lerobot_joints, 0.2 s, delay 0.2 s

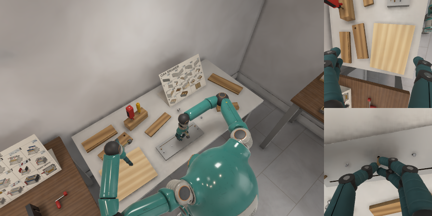R joints 91 53 -72 120 82 -87 4, 395 -97 64, -1 0 -100, 14 99 0, 0, tips 0 -8 145, 12 9 147, -12 4 145. L joints 143 109 -98 117 116 -84 37, 420 331 336, 28 -23 -93, -96 -2 -28, 126, tips 0 80 143, 12 -79 144, -12 -79 144. Torso joints 431. Base. Camera -112 448 1403, 48 -36 -80, -61 -79 -2
{"right_j1.pos": 91.0, "right_j2.pos": 53.1, "right_j3.pos": -72.0, "right_j4.pos": 119.9, "right_j5.pos": 82.3, "right_j6.pos": -87.1, "right_j7.pos": 4.2, "right_grip.pos": 0, "right_thumb_x.pos": 0.0, "right_thumb_y.pos": -7.5, "right_thumb_z.pos": 145.0, "right_index_x.pos": 11.5, "right_index_y.pos": 9.4, "right_index_z.pos": 146.8, "right_middle_x.pos": -11.5, "right_middle_y.pos": 4.4, "right_middle_z.pos": 144.9, "left_j1.pos": 143.3, "left_j2.pos": 109.4, "left_j3.pos": -97.5, "left_j4.pos": 116.8, "left_j5.pos": 116.3, "left_j6.pos": -83.7, "left_j7.pos": 36.8, "left_grip.pos": 100, "left_thumb_x.pos": 0.0, "left_thumb_y.pos": 79.8, "left_thumb_z.pos": 142.8, "left_index_x.pos": 11.5, "left_index_y.pos": -79.2, "left_index_z.pos": 144.2, "left_middle_x.pos": -11.5, "left_middle_y.pos": -79.2, "left_middle_z.pos": 144.1, "t1.pos": 430.7, "forward.pos": 0.0, "left.pos": 0.0, "turn_left.pos": 0.0}

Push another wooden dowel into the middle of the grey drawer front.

{"right_j1.pos": 91.2, "right_j2.pos": 52.1, "right_j3.pos": -73.5, "right_j4.pos": 119.8, "right_j5.pos": 80.7, "right_j6.pos": -87.4, "right_j7.pos": 5.3, "right_grip.pos": 0, "right_thumb_x.pos": 0.0, "right_thumb_y.pos": -2.8, "right_thumb_z.pos": 143.5, "right_index_x.pos": 11.5, "right_index_y.pos": 3.1, "right_index_z.pos": 144.4, "right_middle_x.pos": -11.5, "right_middle_y.pos": 4.6, "right_middle_z.pos": 145.4, "left_j1.pos": 143.2, "left_j2.pos": 109.4, "left_j3.pos": -97.6, "left_j4.pos": 116.8, "left_j5.pos": 116.2, "left_j6.pos": -83.7, "left_j7.pos": 36.7, "left_grip.pos": 100, "left_thumb_x.pos": 0.0, "left_thumb_y.pos": 80.5, "left_thumb_z.pos": 143.2, "left_index_x.pos": 11.5, "left_index_y.pos": -79.1, "left_index_z.pos": 144.2, "left_middle_x.pos": -11.5, "left_middle_y.pos": -79.0, "left_middle_z.pos": 144.4, "t1.pos": 430.9, "forward.pos": 0.1, "left.pos": 0.1, "turn_left.pos": 0.0}
